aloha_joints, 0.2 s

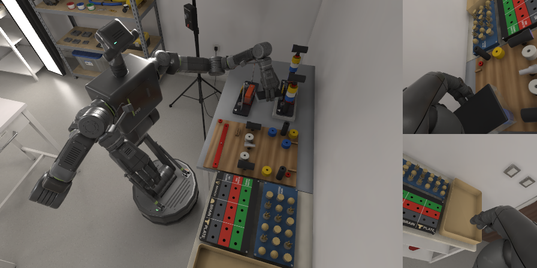R joints 98 64 -48 115 -95 109 -134, 382 -307 449, 0 0 -100, 100 0 0, 96, tips 15 -12 123, 21 106 124, 4 106 125, -13 107 122, -28 104 102. L joints 54 48 -14 81 70 -94 -41, 535 408 271, 13 13 -98, -68 73 0, 51, tips 14 -11 125, 24 -77 125, 6 -78 125, -10 -42 56, -22 -42 51. Torso joints 382. Base. Camera 770 -511 1126, -36 50 -79, 84 54 -5
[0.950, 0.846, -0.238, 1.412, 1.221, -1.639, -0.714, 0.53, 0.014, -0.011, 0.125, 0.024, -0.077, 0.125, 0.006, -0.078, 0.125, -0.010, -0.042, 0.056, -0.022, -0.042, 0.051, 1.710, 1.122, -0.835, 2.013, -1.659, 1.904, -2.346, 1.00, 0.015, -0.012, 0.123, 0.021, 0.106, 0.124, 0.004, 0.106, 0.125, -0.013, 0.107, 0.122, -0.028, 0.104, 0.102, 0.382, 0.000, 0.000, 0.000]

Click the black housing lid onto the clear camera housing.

[0.889, 0.934, -0.173, 1.511, 1.203, -1.645, -0.558, 0.38, 0.019, -0.063, 0.106, 0.022, -0.048, 0.117, 0.005, -0.051, 0.115, -0.010, -0.042, 0.057, -0.022, -0.042, 0.051, 1.710, 1.122, -0.835, 2.013, -1.660, 1.904, -2.346, 1.00, 0.015, -0.012, 0.123, 0.021, 0.106, 0.124, 0.004, 0.106, 0.125, -0.013, 0.107, 0.122, -0.028, 0.104, 0.102, 0.382, 0.000, 0.000, 0.000]
